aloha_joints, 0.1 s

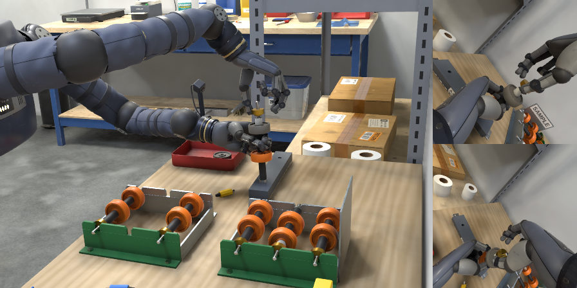R joints 100 -3 -92 56 71 -68 42, 679 93 194, 5 -9 -99, 94 34 2, 38, tips 22 18 125, 24 71 126, 7 71 125, -10 40 66, -21 39 59. L joints 36 31 -47 99 -9 -33 147, 674 66 118, 56 -83 -8, -82 -56 11, 0, tips 16 -45 122, 25 -53 125, 6 -52 124, -10 -43 56, -22 -41 51. Torso joints 626. Base. Camera 805 -1070 523, -19 92 -33, 98 18 -4
[0.629, 0.534, -0.818, 1.736, -0.150, -0.584, 2.558, 0.00, 0.016, -0.045, 0.122, 0.025, -0.053, 0.125, 0.006, -0.052, 0.124, -0.010, -0.043, 0.056, -0.022, -0.041, 0.051, 1.752, -0.046, -1.608, 0.969, 1.237, -1.180, 0.729, 0.40, 0.022, 0.018, 0.125, 0.024, 0.071, 0.126, 0.007, 0.071, 0.125, -0.010, 0.040, 0.066, -0.021, 0.039, 0.059, 0.626, 0.000, 0.000, 0.000]

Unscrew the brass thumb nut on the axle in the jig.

[0.600, 0.571, -0.802, 1.771, -0.151, -0.593, 2.568, 0.00, 0.021, -0.080, 0.099, 0.018, -0.030, 0.114, 0.005, -0.035, 0.113, -0.010, -0.043, 0.056, -0.022, -0.041, 0.051, 1.755, -0.018, -1.609, 0.972, 1.218, -1.191, 0.745, 0.34, 0.014, 0.024, 0.124, 0.024, 0.070, 0.125, 0.007, 0.071, 0.125, -0.010, 0.040, 0.065, -0.022, 0.039, 0.059, 0.626, 0.000, 0.000, 0.000]
